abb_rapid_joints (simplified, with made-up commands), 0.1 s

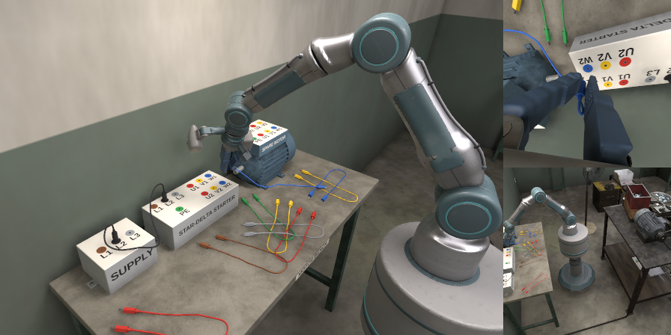R joints -31 33 96 -24 35 63, 615 288 166, 38 -4 -92, 22 97 5, 11. Torso joints 179. Base. Camera -196 765 731, 70 -50 -52, -56 -83 4
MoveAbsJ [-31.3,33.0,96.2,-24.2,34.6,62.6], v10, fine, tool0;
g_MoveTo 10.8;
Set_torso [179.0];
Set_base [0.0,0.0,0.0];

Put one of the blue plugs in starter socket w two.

MoveAbsJ [-31.1,36.1,94.7,-25.6,32.5,64.0], v200, fine, tool0;
g_MoveTo 0.2;
